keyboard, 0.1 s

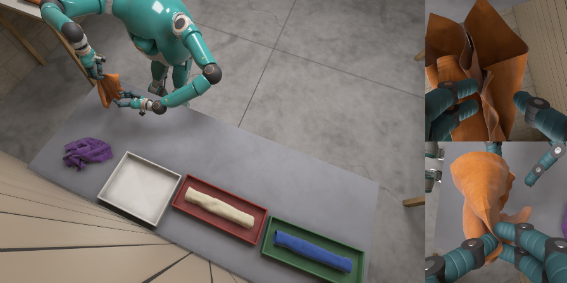R -513 832 718, -1 100 0, -11 0 -99, 0, tips 0 -7 143, 12 7 145, -12 6 145. L -457 950 675, -93 14 33, -35 -35 -87, 34, tips 0 26 145, 12 -25 147, -12 -25 147. Base. Camera 1116, 2 91 42, 100 -2 0

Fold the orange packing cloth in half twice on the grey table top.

L> a1
